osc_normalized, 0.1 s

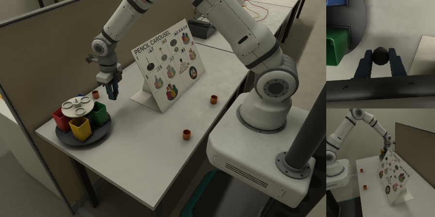R 610 167 108, 0 0 -100, 24 -97 0, 28. Base. Camera -9 670 703, 44 -61 -66, -81 -58 -1

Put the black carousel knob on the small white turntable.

[0.041, 0.100, 0.099, 0.000, -0.001, 0.108, 0.59, 0.000, 0.000, 0.000]
